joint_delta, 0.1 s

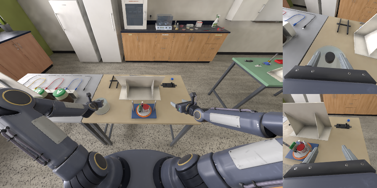R joints 56 14 40 134 -29 -16 166, 466 -255 198, 79 22 -58, 26 -97 0, 80. L joints 39 34 17 119 8 -32 142, 533 373 108, 78 16 -60, 20 -98 -1, 62. Torso joints 592. Base. Head 1 48. Camera 51 1 744, 67 1 -74, 2 -100 0

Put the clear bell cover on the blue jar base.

L500500500500500501500460 B500500500
